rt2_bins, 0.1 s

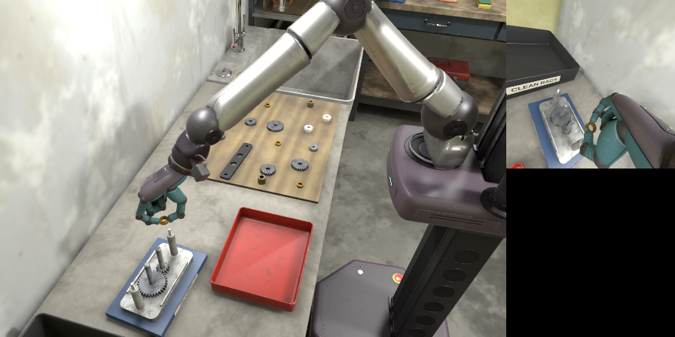R 643 309 1027, -8 15 -98, 90 43 -1, 7, tips 18 31 106, 18 62 108, 6 45 63, -10 42 56, -22 42 51. Base. Camera 357 810 1697, 13 -72 -68, -98 -20 1

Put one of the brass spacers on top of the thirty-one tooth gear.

0 132 140 125 128 128 128 255 128 128 128 128 128 128 128 128 128 128 128 128 128 128 128 128 128 128
